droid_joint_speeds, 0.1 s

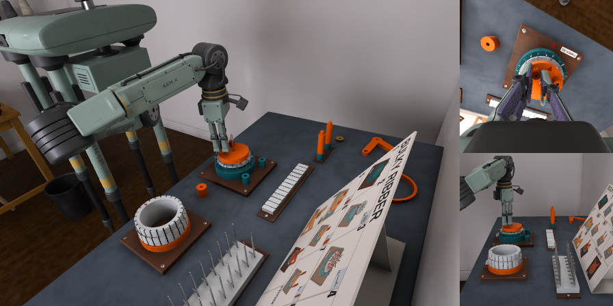R joints 61 106 -64 133 119 -98 -127, 527 52 106, 0 -1 -100, -41 91 -1, 14. Torso joints 579. Base. Camera 983 -438 516, -55 62 -55, 79 60 -11

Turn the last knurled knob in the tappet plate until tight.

[0.11, 0.23, -0.01, -0.04, 0.15, 0.17, 2.02, 0.94, -0.015, 0.000, 0.000, 0.00]
